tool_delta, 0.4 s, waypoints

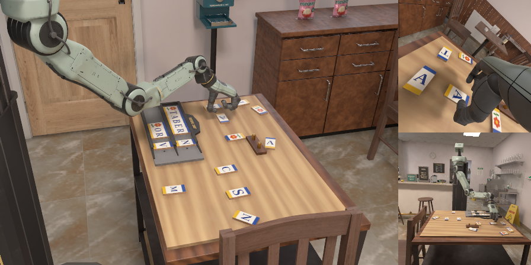R 111 891 1624, 1 100 1, 96 -2 26, 32, tips 21 21 131, 21 92 133, 8 53 89, -14 48 80. Base. Camera 944, 1 52 85, 100 -1 0

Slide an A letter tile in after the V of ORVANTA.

R498499547500499501501t500500500i500500500m500500500r500501500 B500500500
